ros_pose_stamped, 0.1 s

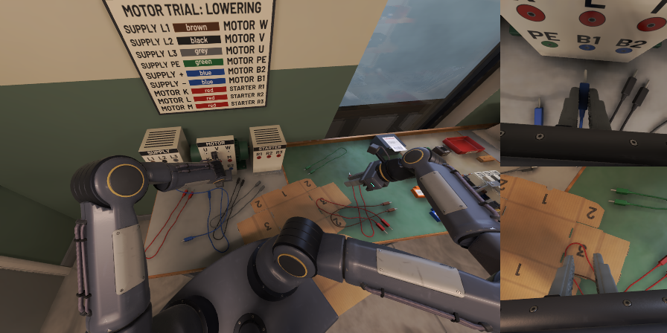R 138 -562 204, 45 13 -88, 27 -96 0, 24. L 499 -162 71, 42 -19 -89, -41 -91 0, 11. Base. Head -31 52. Camera 35 -43 749, 53 -32 -78, -52 -85 0
right_pose: {position: {x: 0.1378, y: -0.5621, z: 0.2040}, orientation: {x: -0.961, y: -0.132, z: -0.240, w: 0.034}}
right_gripper: {position: 0.0240}
left_pose: {position: {x: 0.4987, y: -0.1618, z: 0.0714}, orientation: {x: 0.950, y: -0.204, z: 0.233, w: 0.048}}
left_gripper: {position: 0.0112}
base: {forward: 0.0000, left: 0.0000, turn_left: 0.000}
head: {pan: -0.550, tilt: 0.899}

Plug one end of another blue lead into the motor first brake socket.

right_pose: {position: {x: 0.1384, y: -0.5615, z: 0.2042}, orientation: {x: -0.961, y: -0.133, z: -0.240, w: 0.033}}
left_pose: {position: {x: 0.5151, y: -0.1698, z: 0.0674}, orientation: {x: 0.948, y: -0.206, z: 0.237, w: 0.050}}
left_gripper: {position: 0.0002}
